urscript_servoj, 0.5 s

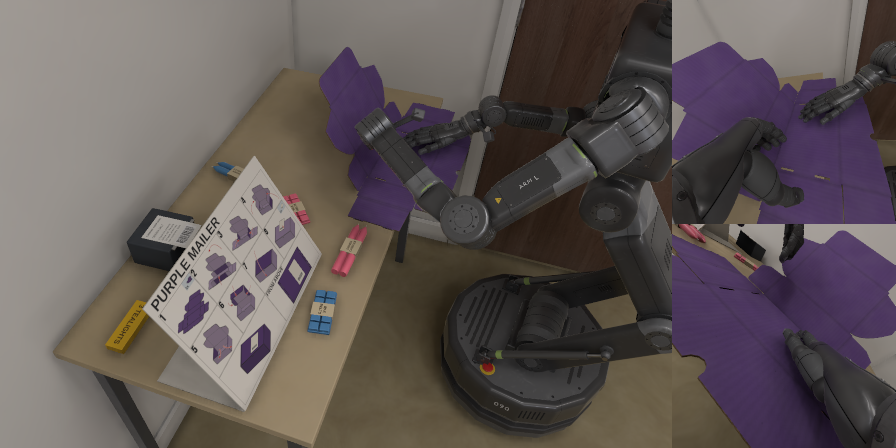R joints 2 14 -22 100 21 -44 -5, 443 -85 743, 21 17 -96, 86 44 26, 30, tips 56 104 75, 27 143 96, 4 154 102, -18 144 98, -40 123 85. L joints 43 34 -39 84 81 -71 -17, 490 128 888, -25 -25 -93, -64 76 -4, 73, tips 14 -2 125, 21 -90 126, 4 -91 126, -12 -91 121, -28 -93 108. Torso joints 329. Base. Camera 92 1179 1769, 33 -62 -71, -88 -48 1
servoj([0.0403, 0.2423, -0.3825, 1.7479, 0.3625, -0.7691, -0.0958]) # right
rq_move(176) # right
set_thumb([0.056, 0.104, 0.075]) # right
set_index([0.027, 0.143, 0.096]) # right
set_middle([0.004, 0.154, 0.102]) # right
set_ring([-0.018, 0.144, 0.098]) # right
set_little([-0.040, 0.123, 0.085]) # right
servoj([0.7540, 0.5888, -0.6821, 1.4741, 1.4068, -1.2399, -0.2933]) # left
rq_move(61) # left
set_thumb([0.014, -0.002, 0.125]) # left
set_index([0.021, -0.090, 0.126]) # left
set_middle([0.004, -0.091, 0.126]) # left
set_ring([-0.012, -0.091, 0.121]) # left
set_little([-0.028, -0.093, 0.108]) # left
set_torso([0.329])
set_base([0.000, 0.000, 0.0000])

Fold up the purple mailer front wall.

servoj([0.0584, 0.2352, -0.3888, 1.7155, 0.3620, -0.8416, -0.0827]) # right
rq_move(215) # right
set_index([0.026, 0.143, 0.097]) # right
set_middle([0.004, 0.133, 0.120]) # right
set_ring([-0.018, 0.133, 0.108]) # right
set_little([-0.040, 0.122, 0.086]) # right
servoj([0.8592, 0.3260, -0.9018, 1.2614, 1.1938, -1.1625, -0.6959]) # left
set_thumb([0.015, -0.002, 0.124]) # left
set_middle([0.004, -0.090, 0.126]) # left
set_ring([-0.012, -0.092, 0.121]) # left
set_base([0.000, 0.000, -0.0002])
